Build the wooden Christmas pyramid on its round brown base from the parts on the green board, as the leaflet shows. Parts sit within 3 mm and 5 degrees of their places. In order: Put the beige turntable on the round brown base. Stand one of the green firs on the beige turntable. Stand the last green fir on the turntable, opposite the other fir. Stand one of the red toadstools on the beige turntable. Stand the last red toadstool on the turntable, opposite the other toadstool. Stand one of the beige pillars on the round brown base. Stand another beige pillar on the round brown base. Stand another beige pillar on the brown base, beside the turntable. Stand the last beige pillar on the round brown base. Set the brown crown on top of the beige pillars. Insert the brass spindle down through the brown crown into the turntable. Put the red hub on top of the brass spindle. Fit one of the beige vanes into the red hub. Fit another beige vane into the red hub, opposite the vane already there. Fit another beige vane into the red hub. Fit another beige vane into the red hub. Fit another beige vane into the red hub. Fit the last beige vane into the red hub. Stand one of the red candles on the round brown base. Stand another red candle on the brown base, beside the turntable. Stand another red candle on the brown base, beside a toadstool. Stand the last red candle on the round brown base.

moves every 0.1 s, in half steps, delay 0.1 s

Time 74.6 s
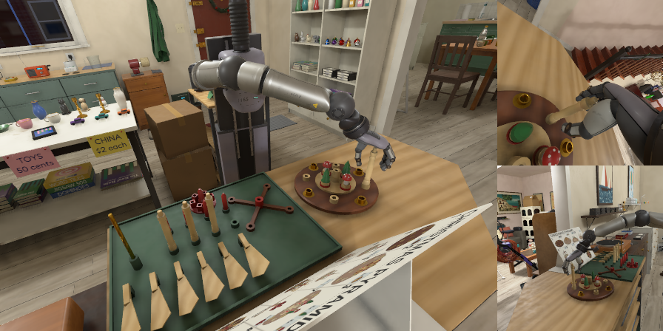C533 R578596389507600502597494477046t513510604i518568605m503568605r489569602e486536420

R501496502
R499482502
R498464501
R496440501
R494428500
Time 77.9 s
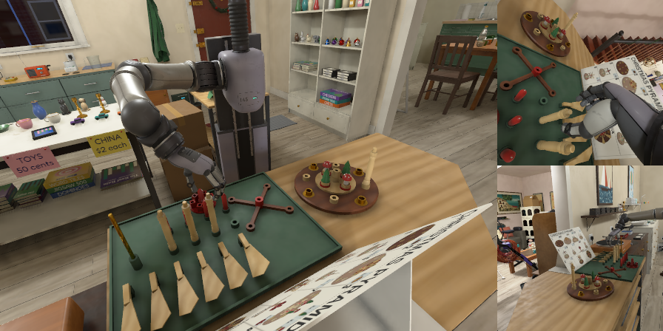C533 R468584353500600500597500477046t513510604i518568605m503568605r489569602e414534423

hold
R501502502t500505500i500496500m500496500r500496500
R502520501t500506500i500495500m500495500r500495500
R502540501i500495500r500495500
R502556501t500504500i500495500m500495500r500495500
R502560501t500504500i500495500m500495500r500495500e498532494
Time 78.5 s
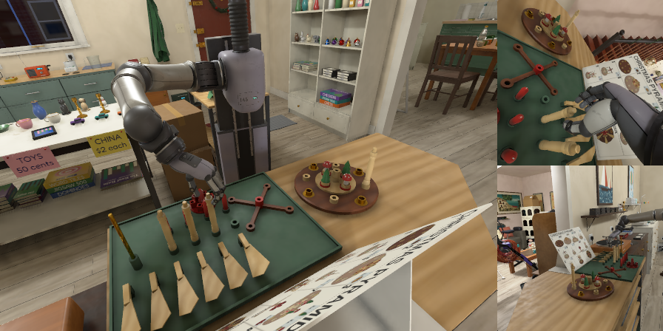C533 R468590353500600500597500477035t513515604i518563605m503563605r489563602e415536422

R502554501i500495500r500495500e499528496
R501544502t500504500i500495500m500495500r500495500
R501528502t500504500i500495500m500495500r500495500
R503518503t500504500i500495500r500495500
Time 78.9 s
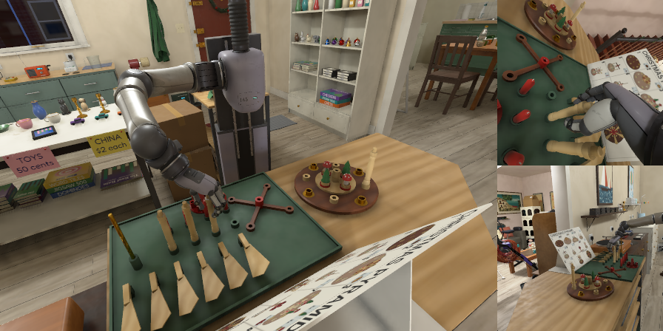C533 R468598353500600500597500477025t513519604i518557605m503557605r489557602e415540422

Rt500504500i500495500m500495500r500495500
Rt500504500i500495500m500495500r500495500
R501498502t500504500i500495500m500495500r500495500
Rt499504500i500495500m500495500r500495500
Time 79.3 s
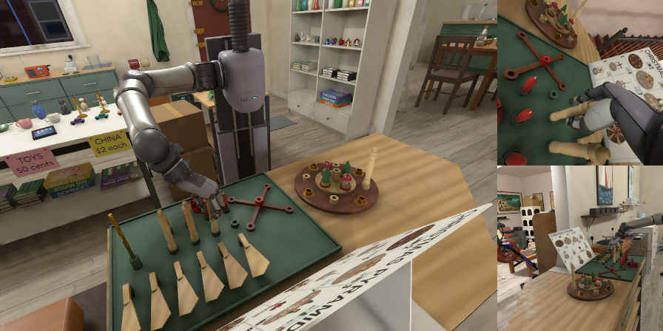C533 R469600353500600500597500477015t513524604i518551605m503551605r489551602e415540422

Rt499504500i500495500m500495500r500495500
Rt500499500i500499500m500495500r500495500
Ri500500499m500495500r500495500
R501496502m500495500r500496500
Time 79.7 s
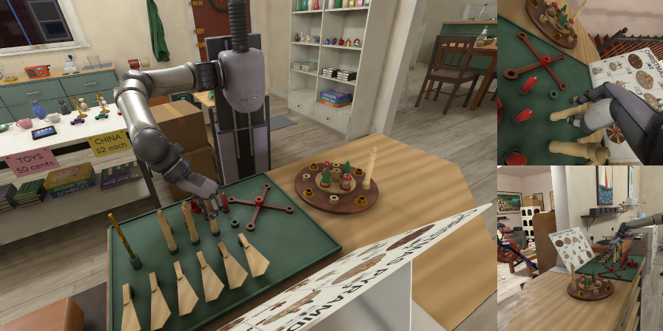C533 R468599353500600500597500477012t512523605i518550606m503546605r489545602e415540422

R501484502t500506499i500496499m500500499r500496500
R502468501t501511498i499493499m500500499
R505454503t500508498i499494499m500502499
R510442505t501506499
